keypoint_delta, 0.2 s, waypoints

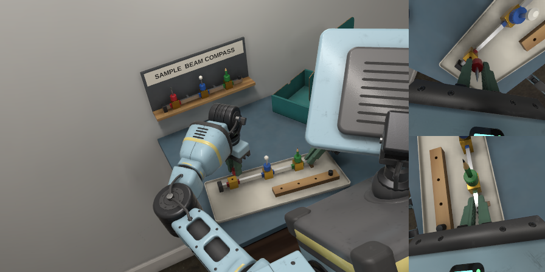R 200 868 897, -63 77 -13, -21 -1 98, 7. L -44 814 835, 2 100 0, 70 -1 -71, 20. Base. Camera 898, -11 62 78, 99 17 0

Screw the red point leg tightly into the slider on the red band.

R500500500499500507502500494 L489498503487501516514501486 B500500500
